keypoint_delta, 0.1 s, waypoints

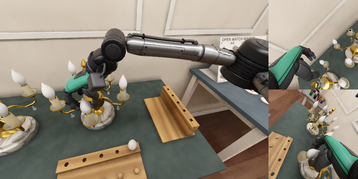R -147 273 231, -1 100 3, -100 -1 -1, 33, tips 11 23 124, 23 72 125, 7 71 126, -10 43 56, -22 42 51. L -431 56 285, 0 100 0, 4 0 -100, 43, tips 15 -18 124, 24 -76 125, 6 -76 125, -10 -40 66, -21 -39 59. Base. Head -14 32. Camera 518, 2 65 76, 100 -4 0

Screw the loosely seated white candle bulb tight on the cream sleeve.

R500487500516500501483499500t503492500i500508500m500509500r500498504l500498503 L500500500500500495500500504t500500500i500500500m500500500r500501499l499500500 B500500500 E501500
